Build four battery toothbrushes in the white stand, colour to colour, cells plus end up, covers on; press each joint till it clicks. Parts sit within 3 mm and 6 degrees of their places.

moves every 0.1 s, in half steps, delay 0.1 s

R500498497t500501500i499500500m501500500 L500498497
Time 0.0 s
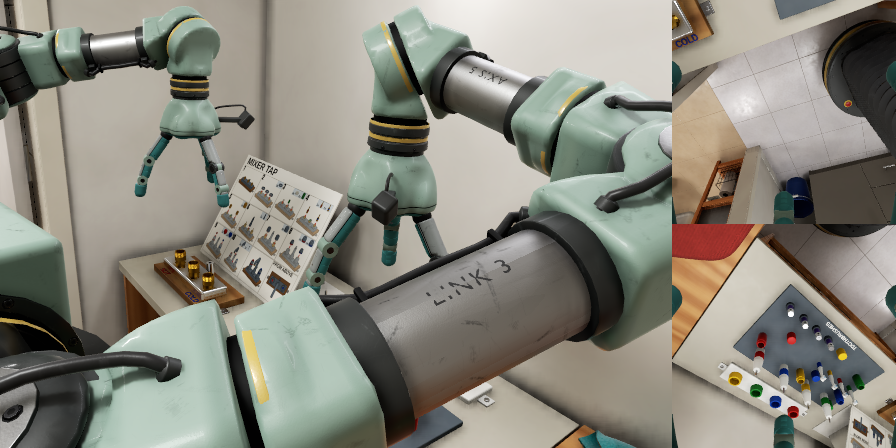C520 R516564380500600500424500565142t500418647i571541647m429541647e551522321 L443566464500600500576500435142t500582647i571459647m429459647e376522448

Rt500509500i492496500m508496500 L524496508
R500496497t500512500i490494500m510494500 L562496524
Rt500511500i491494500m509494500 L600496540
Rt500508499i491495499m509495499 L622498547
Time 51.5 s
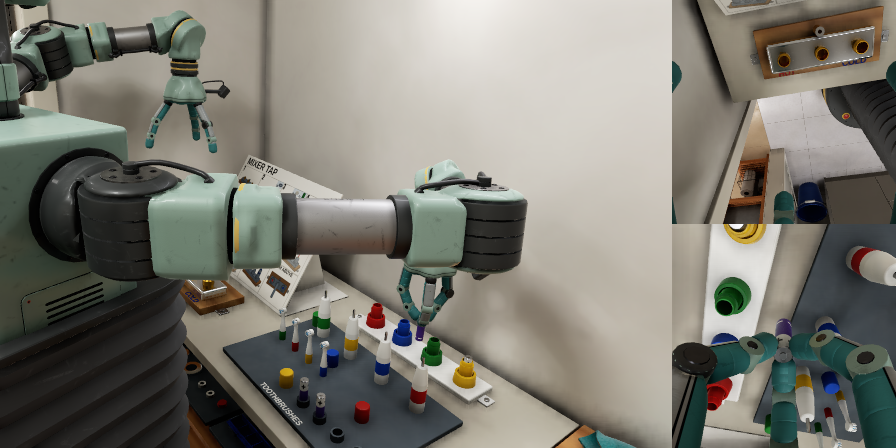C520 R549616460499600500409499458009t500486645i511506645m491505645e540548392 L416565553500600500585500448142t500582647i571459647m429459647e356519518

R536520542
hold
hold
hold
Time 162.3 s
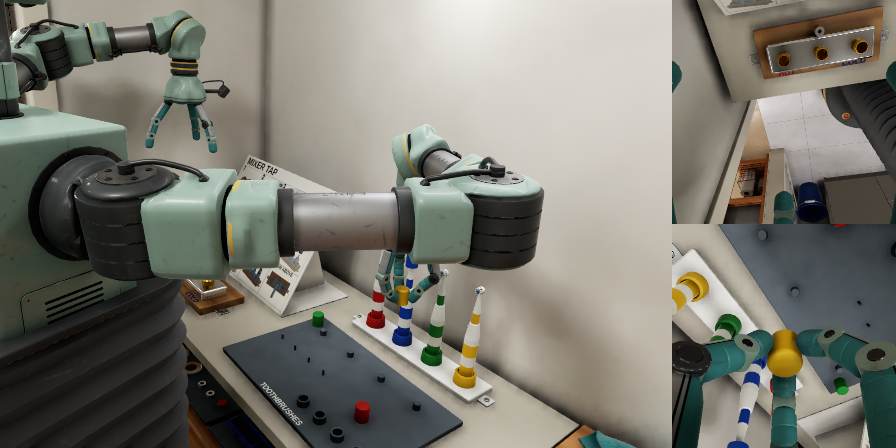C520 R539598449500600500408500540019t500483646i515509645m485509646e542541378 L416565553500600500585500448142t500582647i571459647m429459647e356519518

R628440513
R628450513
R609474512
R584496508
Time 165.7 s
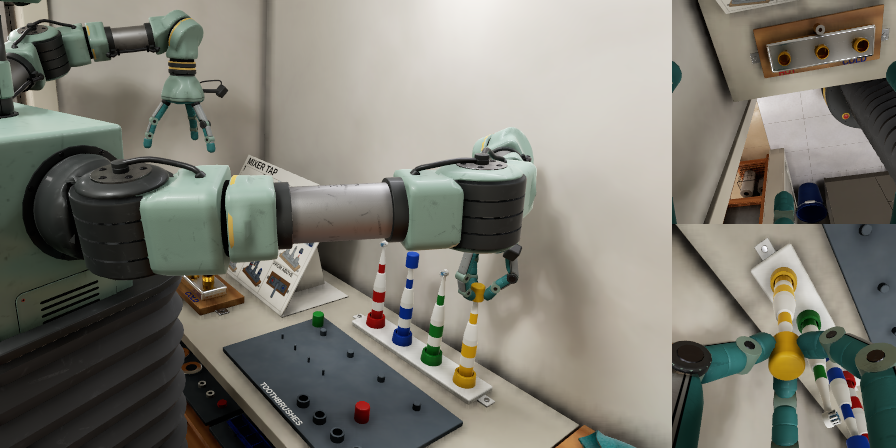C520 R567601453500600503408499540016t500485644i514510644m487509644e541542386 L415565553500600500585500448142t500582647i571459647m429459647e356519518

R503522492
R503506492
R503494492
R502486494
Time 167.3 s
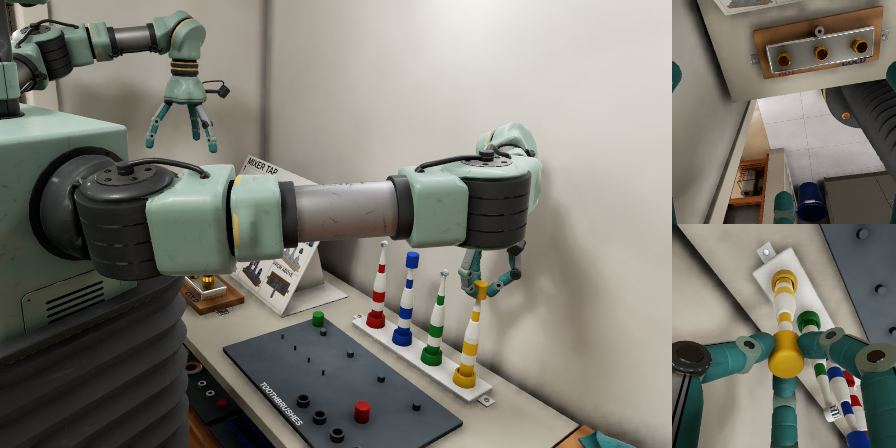C520 R568599452499600502408499540019t500484645i515511645m485508645e541541386 L416565553500600500585500448142t500582647i571459647m429459647e356519518

R498508499500500503500t500498500i502501500m499501500
R498504499t500497500i502501500m498502500
Rt500495500i504502500m495503500
R497490498t500491501i508503501m492505500
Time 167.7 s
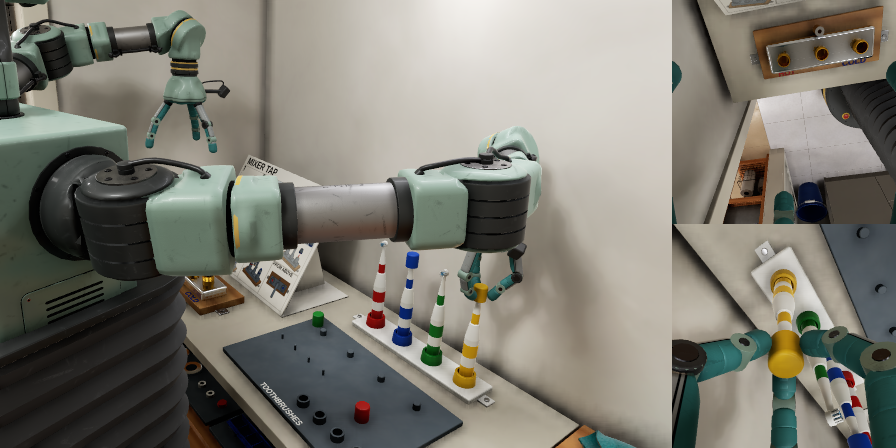C520 R568600452498600502408498540025t500480645i517512645m483510646e541542386 L416565553500600500585500448142t500582647i571459647m429459647e356519518

R498464499i507502501m493504501
R488440493
R460436477
R428454459t500499501
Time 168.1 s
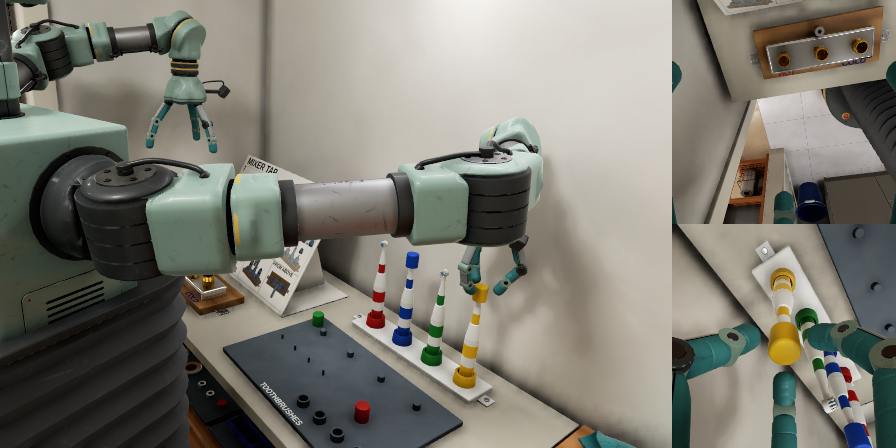C520 R567594452498600502408498540039t500473646i524514646m476514646e541538385 L416565553500600500585500448142t500582647i571459647m429459647e356519518

R405494443m499500500
R392532434
R388560433498500499500
R389576434
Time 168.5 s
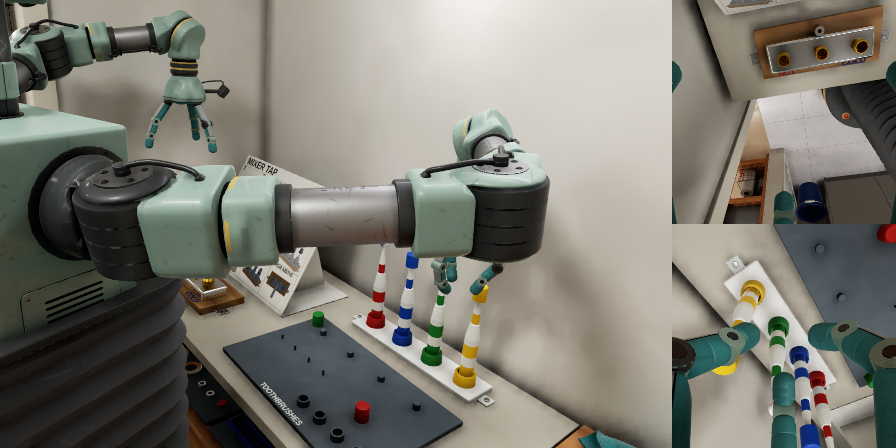C520 R549598441499600501408499540040t500472647i524514646m475514647e542541372 L416565553500600500585500448142t500582647i571459647m429459647e356519518

R392582437
R394588438
R397594440
R400600443500500500500e497534470
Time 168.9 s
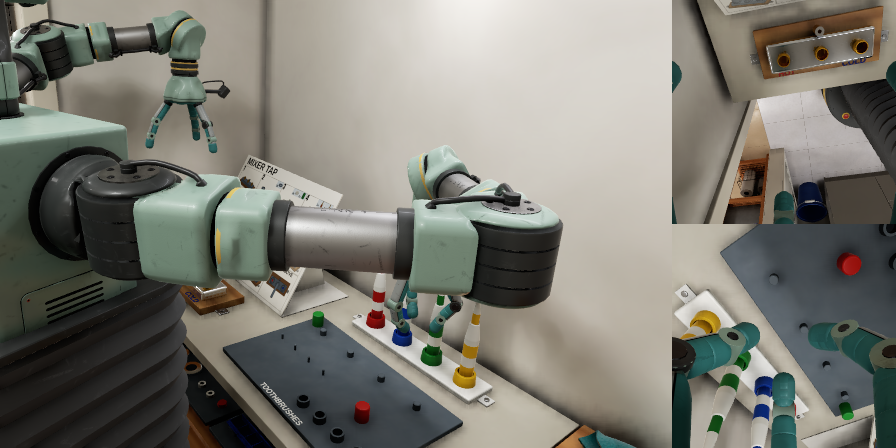C520 R535610433500600501408499540040t500472647i524514646m475514647e541548362 L416565553500600500585500448142t500582647i571459647m429459647e356519518

R408606446
R417606450
R436598462
R456580475
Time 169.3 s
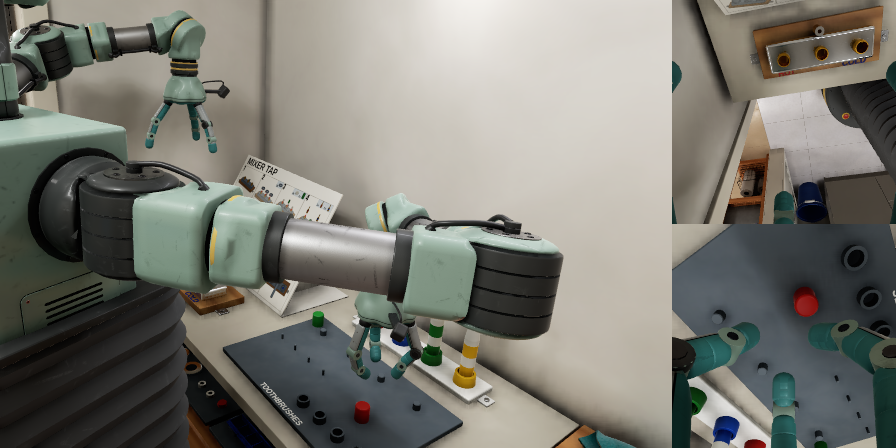C520 R521629425500600501408500540040t500472647i524514646m475514647e540553359 L416565553500600500585500448142t500582647i571459647m429459647e356519518

R475552486
R488526493
hold
hold
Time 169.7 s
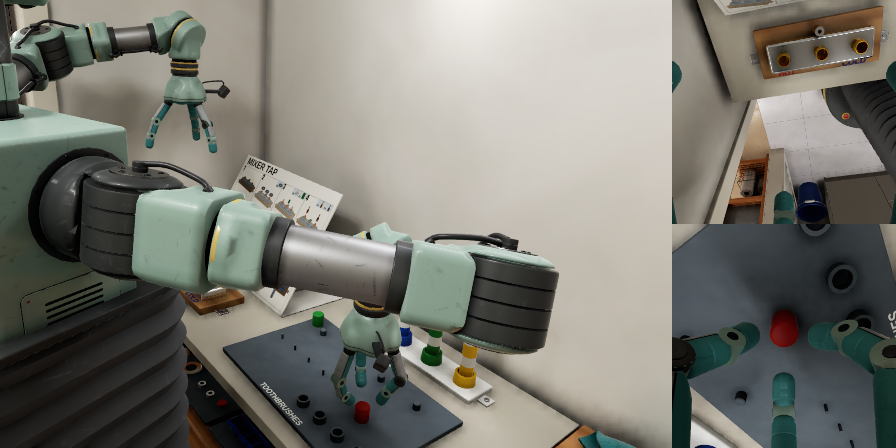C520 R519634424500600501408500540040t500472647i524514646m475514647e540556359 L416565553500600500585500448142t500582647i571459647m429459647e356519518

hold
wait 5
R500528497t500506500i496497501m505497500
R500554497t500511500i491494501m510494500
R498556499t500502499i498499499m502499499
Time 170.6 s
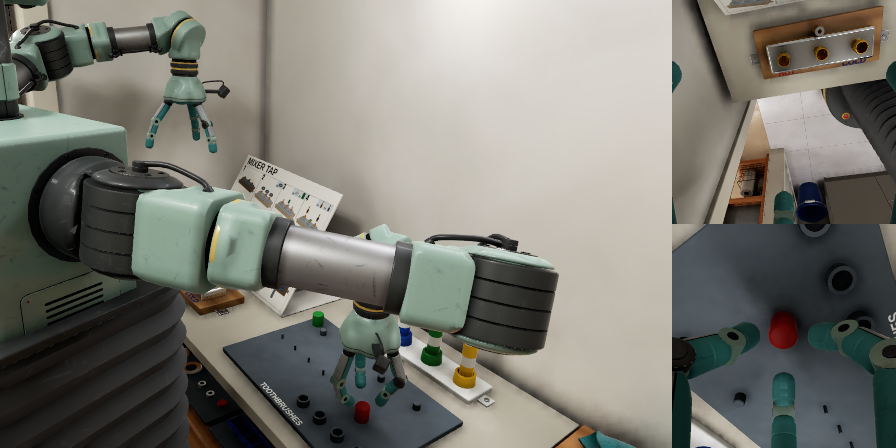C520 R519636424500600501408499540036t500475647i523513647m477513647e540557359 L416565553500600500585500448142t500582647i571459647m429459647e356519518

R498538499t500506498i493496497m508496497
Rt500504500i496498500m504498500
Rt500506499i494497499m505497499
Rt500507498i491495497m508495497
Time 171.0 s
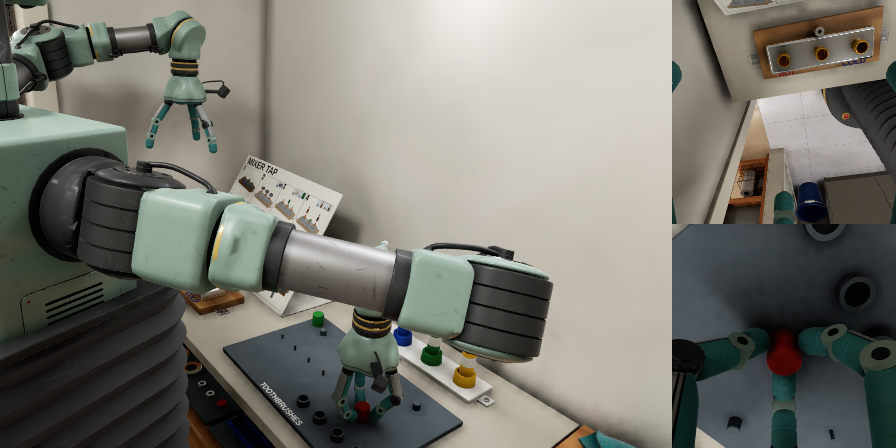C520 R520642424500600501408499540022t500481646i517510646m484509646e540559360 L416565553500600500585500448142t500582647i571459647m429459647e356519518

Rt500509495i487492492m512493493
hold
R497494500i488493494
R499470504i489493494
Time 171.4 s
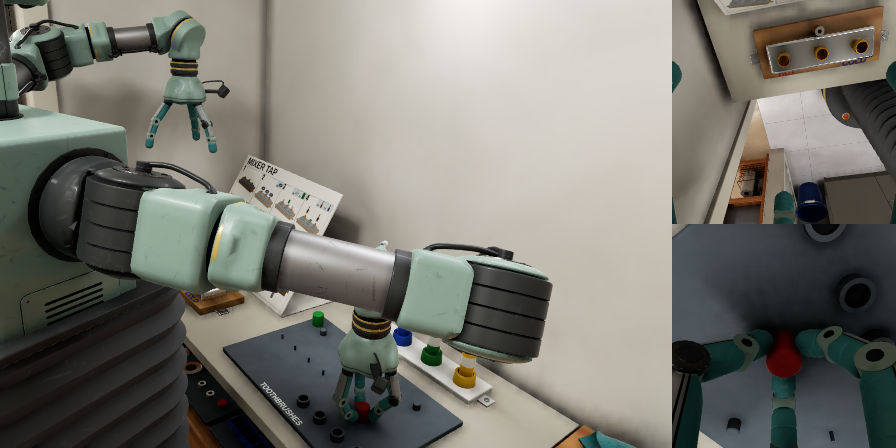C520 R520642424500600501408499540019t500482646i515509645m485508645e540560360 L416565553500600500585500448142t500582647i571459647m429459647e356519518

R500442513
R504414538m511495495
R508398566
R510392593e509456587
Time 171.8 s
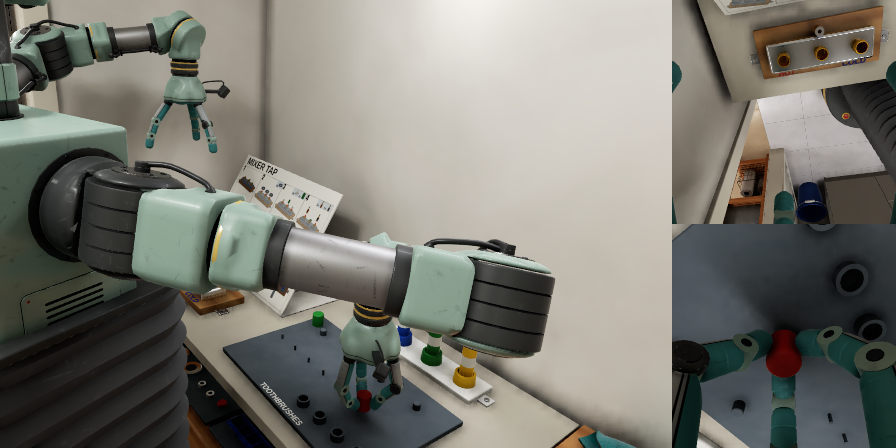C520 R520634427500600501408499540019t500482645i515509645m485508645e541556363 L416565553500600500585500448142t500582647i571459647m429459647e356519518

R512394607498500499500e508454599
R513398615
R514400618
R513404620
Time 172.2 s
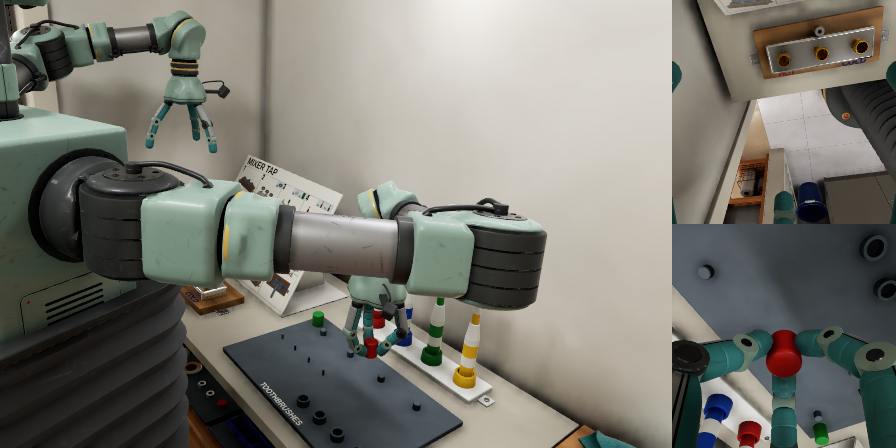C520 R523618444500600500408500540019t500482645i515509645m485509645e542549378 L416565553500600500585500448142t500582647i571459647m429459647e356519518

R513406622
R512410624
R514412628
R514416628
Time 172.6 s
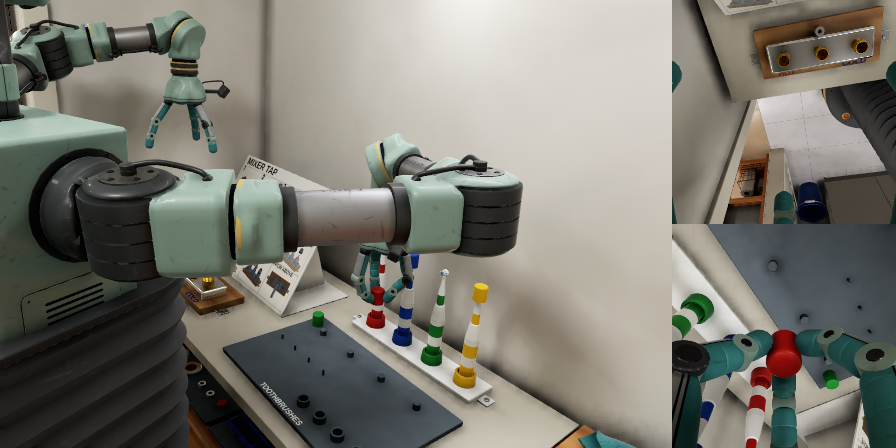C520 R526604463500600500408500540019t500482645i515509645m485509645e539542396 L416565553500600500585500448142t500582647i571459647m429459647e356519518

R514420631
R515428634
R516440632
R513466615
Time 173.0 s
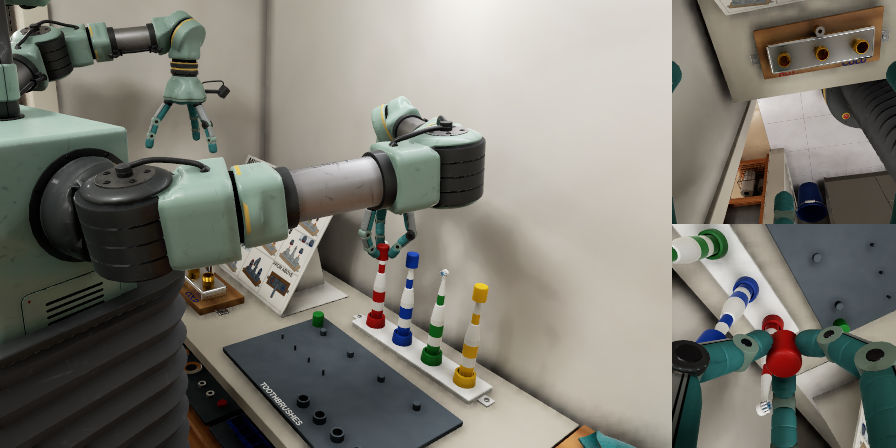C520 R529591487500600500408500540019t500482645i515509645m485509645e531534416 L416565553500600500585500448142t500582647i571459647m429459647e356519518

R511492588
R506506552
R504506525
hold
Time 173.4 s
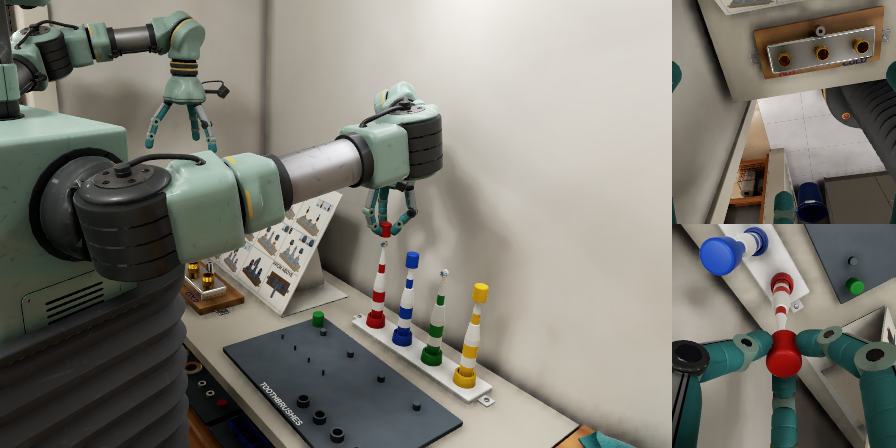C520 R530590498500600500408500540019t500482645i515509645m485509645e524534428 L416565554500600500585500448142t500582647i571459647m429459647e356519518

hold
hold
hold
R498502499t500512495i484489491m515492492
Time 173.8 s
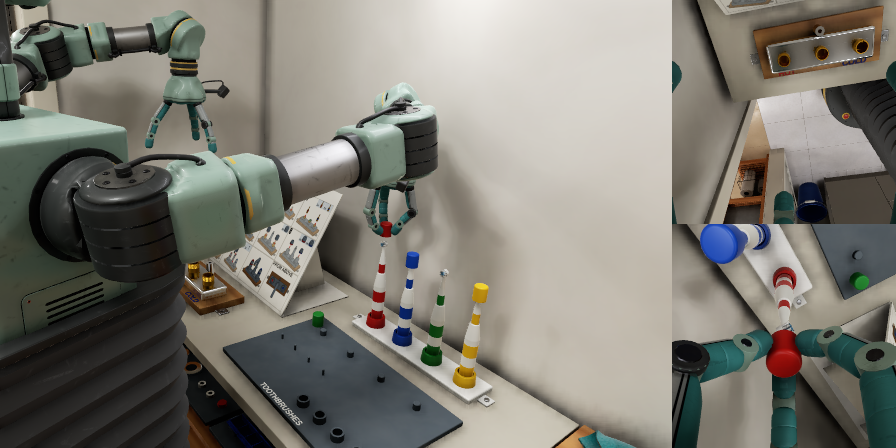C520 R531590499500600500408500540019t500482645i515509645m485509645e524534428 L416565553500600500585500448142t500582647i571459647m429459647e356519518

R498506499t500523487i471482478m529484479
R500516497500500503500t500534476i460476460m539478462
R498522496t500534475m539478462
R498528496t500534475i460477460
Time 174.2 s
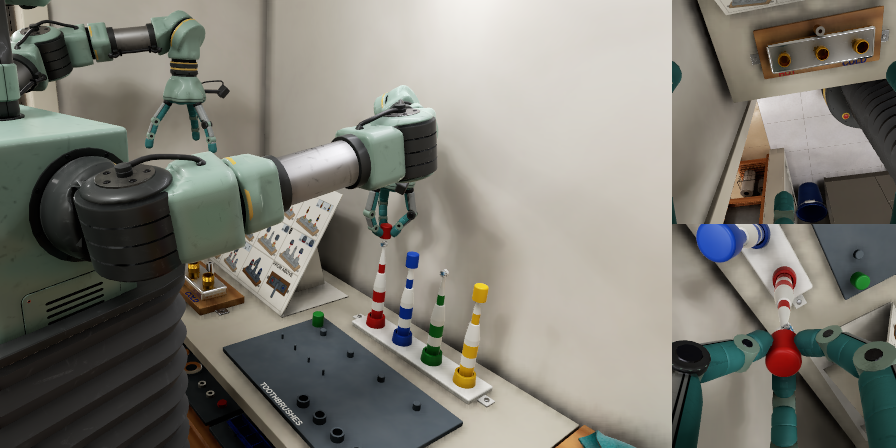C520 R531593499499600500408499540017t500483645i515508645m487508644e524536428 L416565553500600500585500448142t500582647i571459647m429459647e356519518

R498530496m537478464
R500532497i460476459
R500534497t500533476
R500532497
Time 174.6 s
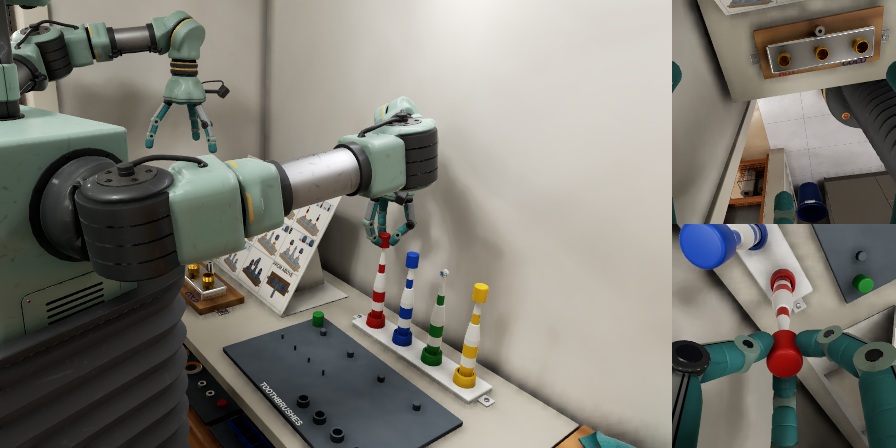C520 R531598499499600500408499540017t500484645i515509645m487508644e525539428 L416565553500600500585500448142t500582647i571459647m429459647e356519518

R500530497
R498530496
R499536494
R501538496
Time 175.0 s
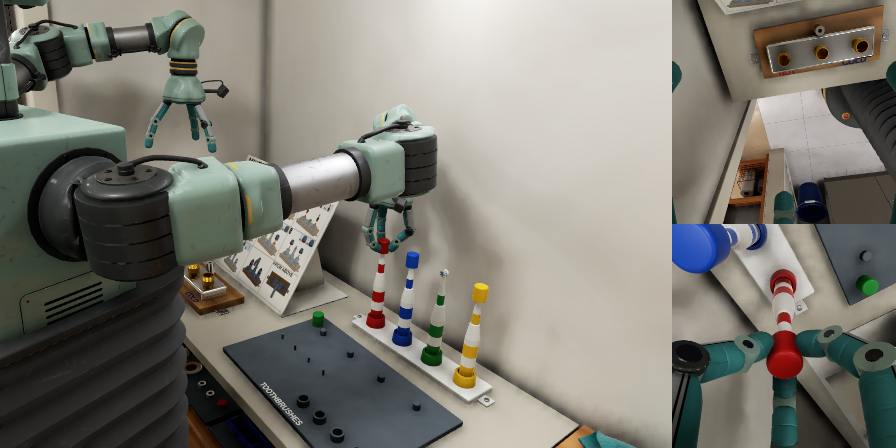C520 R530601499499600501408499540016t500484644i515509644m487508644e525541428 L415565553500600500585500448142t500582647i571459647m429459647e356519518

R502540497i460477461m537478463
R502540497
R504538495497500500500
R502522494
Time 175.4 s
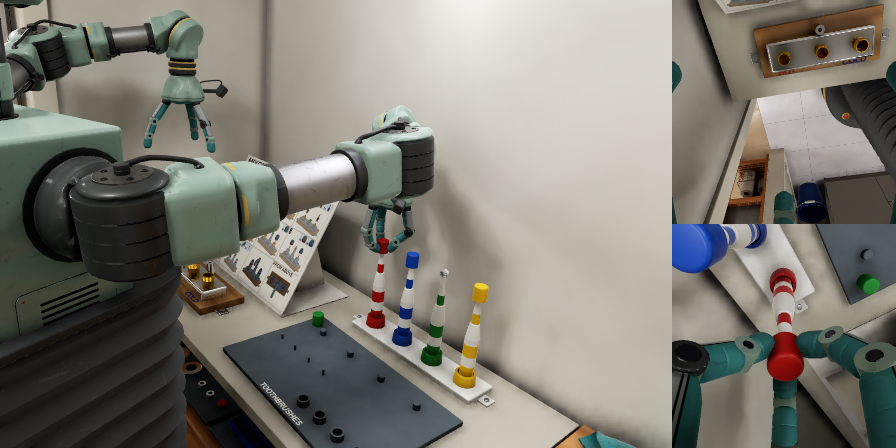C520 R530601500499600502408499540016t500484644i514509644m487508643e524541429 L415565553500600500585500448142t500582647i571459647m429459647e356519518

R502506494
R502496494
R501488496
R499486494
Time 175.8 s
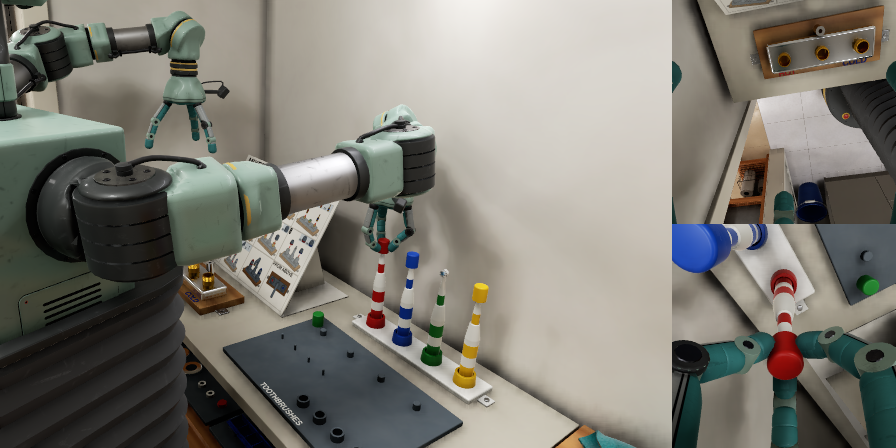C520 R531600500499600500408499540016t500484644i514509644m487508644e524540429 L416566554500600500585500448142t500582647i571459647m429459647e356519518

R498484493
hold
hold
hold
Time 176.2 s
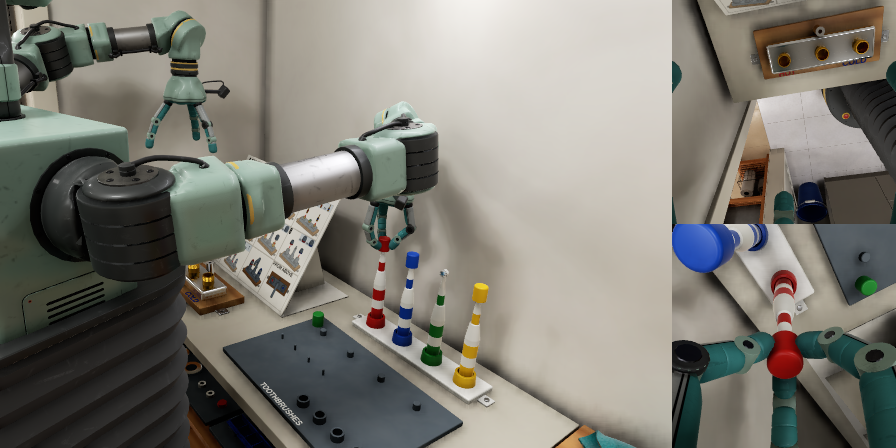C520 R531599499499600500408499540016t500484644i514509645m487508644e525539428 L416565553500600500585500448142t500582647i571459647m429459647e356519518

hold
hold
R500504497t500518490i477486484m522487485
R500510497t500499500i499500500m501500500
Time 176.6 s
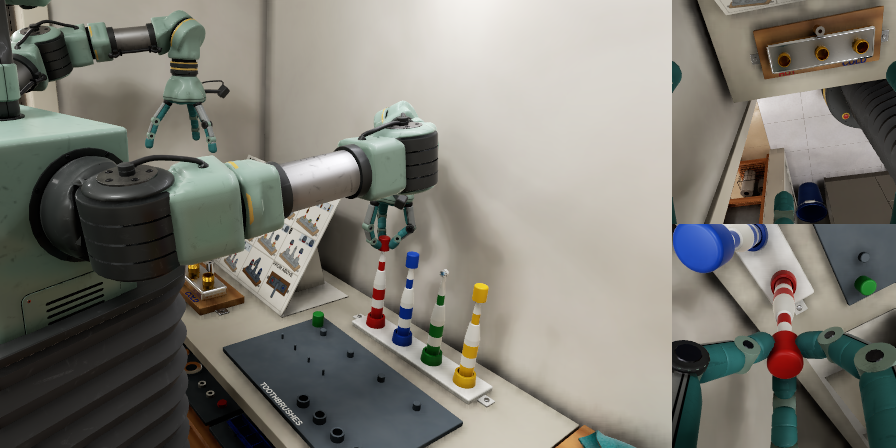C520 R531599499499600500408499540017t500484644i514509645m486508644e525539428 L416565553500600500585500448142t500582647i571459647m429459647e356519518

Rt500499500i501501500m499500500
Rt500498500i502501500m498501500
Rt500497500i502501500m498501500
R500496497t500493500i506503500m495503500
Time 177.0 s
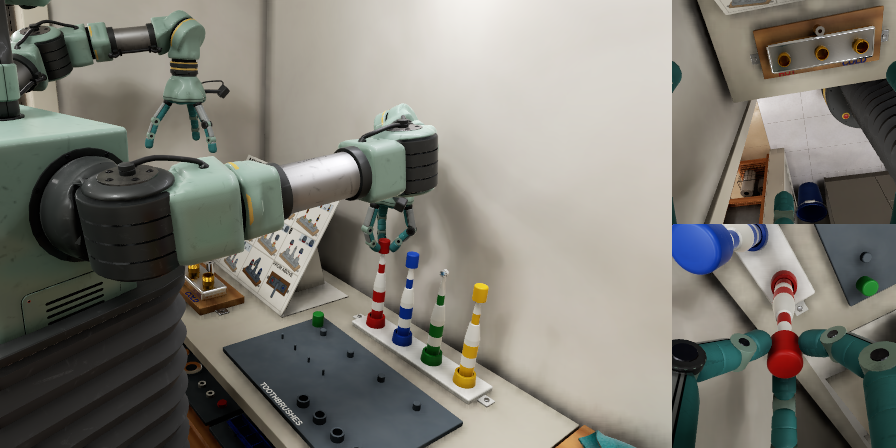C520 R531600499499600500408499540023t500481645i517511645m484510645e525540428 L416565553500600500585500448142t500582647i571459647m429459647e356519518

R498472496t500491501i508504501m492504501
R492442497t500494501i506503501
R470422493t500497501m495503501
R443424490t500499501m498501501
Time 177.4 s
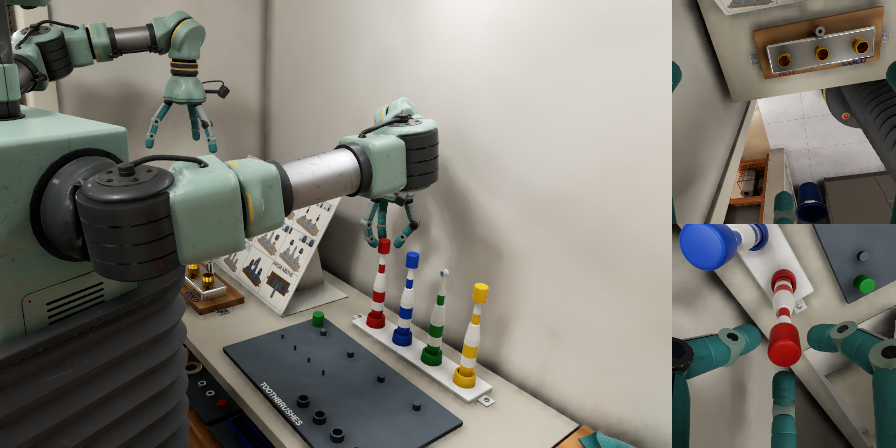C520 R530594499499600500408499540039t500473646i523514646m477513646e524536428 L416565553500600500585500448142t500582647i571459647m429459647e356519518

R415474486t500499501i501500500m499501501
R402530484
R402582484
R411608485
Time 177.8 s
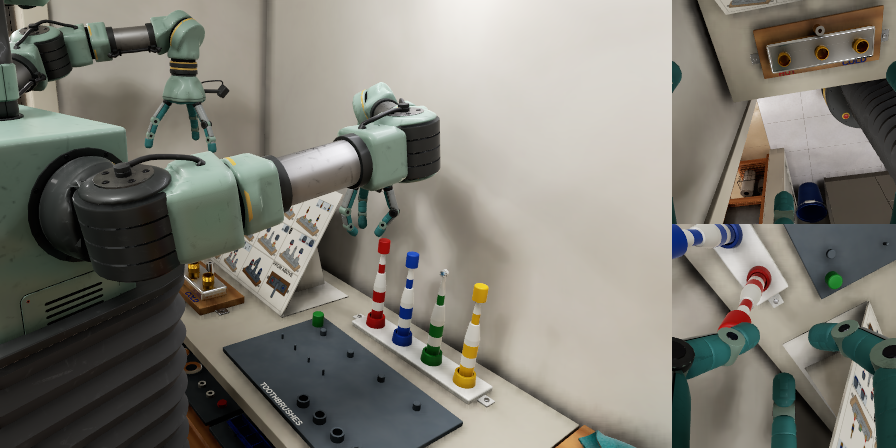C520 R516595498500600500408500540041t500472647i524514646m475514646e525537427 L416565553500600500585500448142t500582647i571459647m429459647e356519518

R420622487
R427630487500500500500
R436634489
R446636489
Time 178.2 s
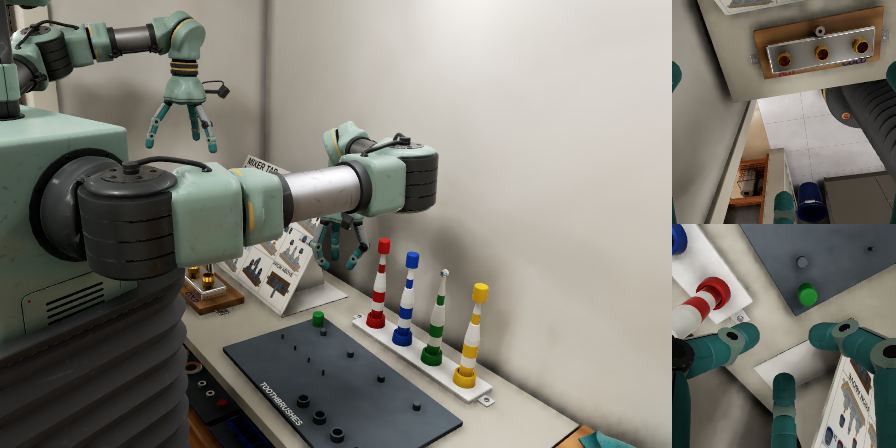C520 R504615496500600500408500540041t500472647i524514646m475514646e525550429 L416565553500600500585500448142t500582647i571459647m429459647e356519518

R460622493
R475602494
R486564495
R494534495
